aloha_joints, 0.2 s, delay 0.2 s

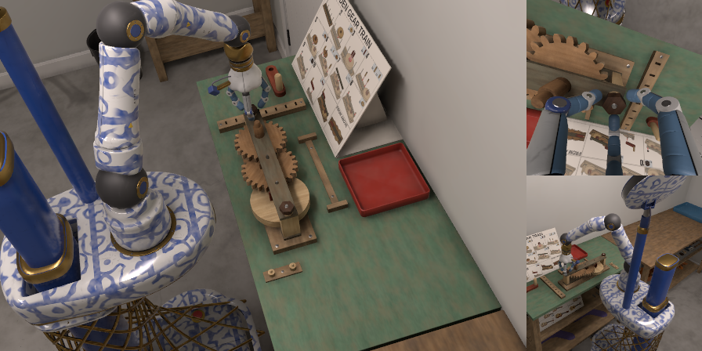R joints -55 23 -21 109 10 50 -47, 397 266 970, 0 0 -100, 23 97 0, 41, tips 0 -29 147, 25 14 147, -25 14 147. Torso joints 543. Base. Camera 268 -951 2092, 7 66 -75, 96 -25 -13
[-0.965, 0.399, -0.360, 1.896, 0.179, 0.874, -0.824, 0.29, 0.000, -0.029, 0.147, 0.025, 0.014, 0.147, -0.025, 0.014, 0.147, 0.543, 0.000, 0.000, 0.000]

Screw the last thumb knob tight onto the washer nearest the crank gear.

[-0.792, 0.381, -0.149, 1.896, 0.076, 0.867, -1.683, 0.29, 0.000, -0.029, 0.147, 0.025, 0.014, 0.147, -0.024, 0.013, 0.146, 0.543, 0.000, 0.000, 0.000]
